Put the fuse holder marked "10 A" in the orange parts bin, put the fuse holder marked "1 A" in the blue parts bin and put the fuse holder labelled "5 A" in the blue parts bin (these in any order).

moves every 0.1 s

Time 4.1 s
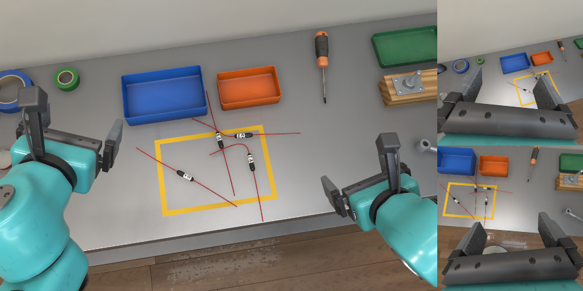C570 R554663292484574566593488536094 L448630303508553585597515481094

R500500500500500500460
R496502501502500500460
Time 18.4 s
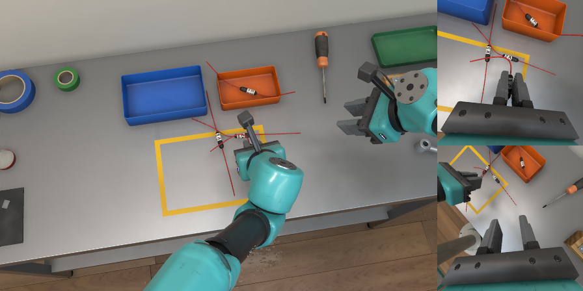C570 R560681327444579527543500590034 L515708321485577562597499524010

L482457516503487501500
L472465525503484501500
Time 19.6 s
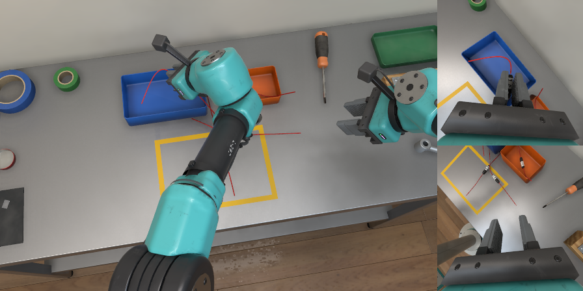C570 R560681327444579527543500590034 L472693358447573543562499578010

L489521510500493501500
L494519506499495500500
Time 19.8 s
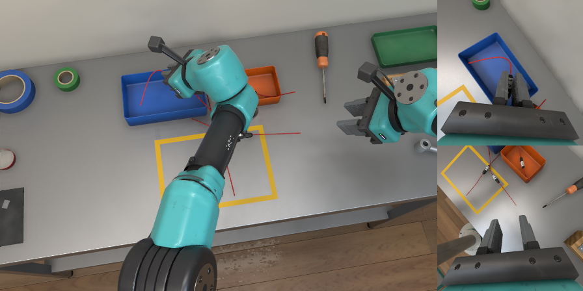C570 R560681327444579527543500590034 L468699362443573539556499583010

L498509502499497500500
hold
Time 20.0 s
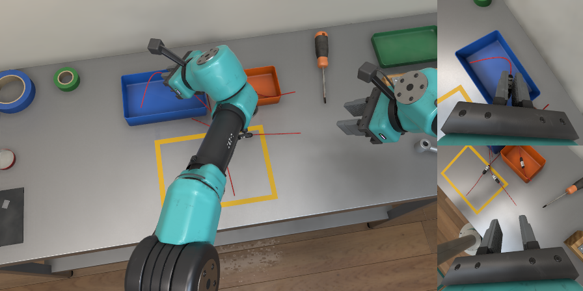C570 R560681327444579527543500590034 L468701362443573537554500584010

L500501500
L500501500
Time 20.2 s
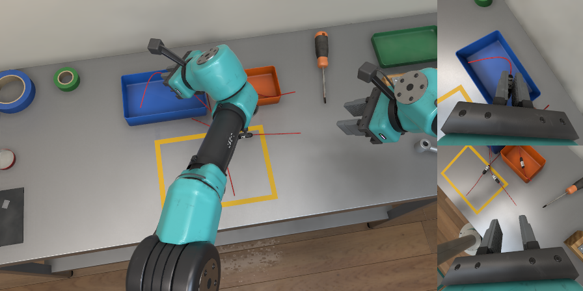C570 R560681327444579527543500590034 L468701362442573537554500584010

hold
hold
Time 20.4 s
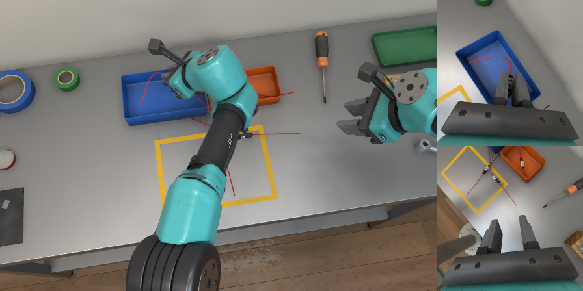C570 R560681327444579527543500590034 L468701362442573537554500584010

L497512501498500497500
L495525502495500493500
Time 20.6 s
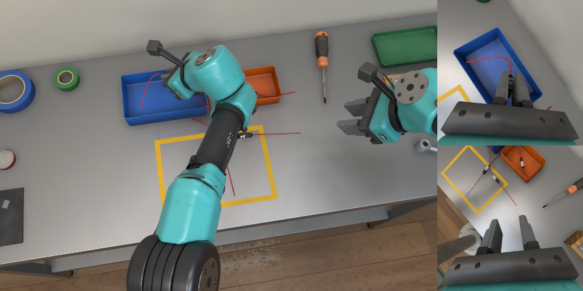C570 R560681327444579527543500590034 L467705362445576535554500584010

L494532503494500491500
L496532502495500491500
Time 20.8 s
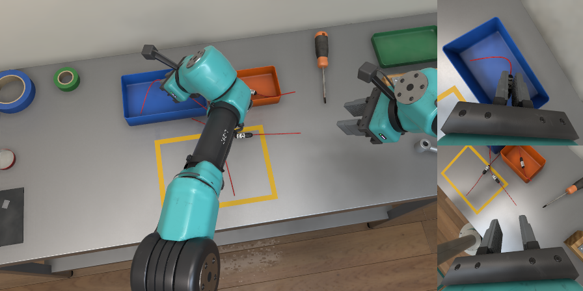C570 R560681327444579527543500590034 L466712363450581532554500584010

L496528502497500495500
L497523502
